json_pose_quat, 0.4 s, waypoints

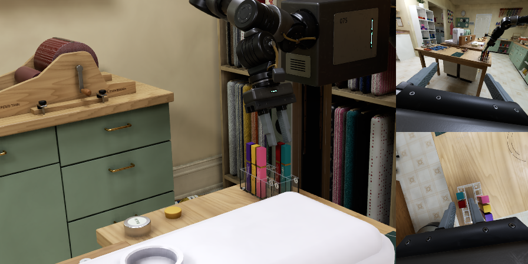R 502 -676 129, 39 -4 -92, -9 -100 0, 31. L 515 -5 227, 37 -93 -7, -92 -35 -16, 110. Camera 1431 -1518 534, -79 53 -29, 57 82 -5
{"right": {"position": [0.502, -0.676, 0.129], "rotation": [0.009, 0.979, -0.042, 0.198], "gripper": 0.031}, "left": {"position": [0.515, -0.005, 0.227], "rotation": [0.335, 0.570, -0.459, 0.594], "gripper": 0.110}}

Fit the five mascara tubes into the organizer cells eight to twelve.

{"right": {"position": [0.501, -0.684, 0.146], "rotation": [0.008, 0.980, -0.042, 0.194]}}
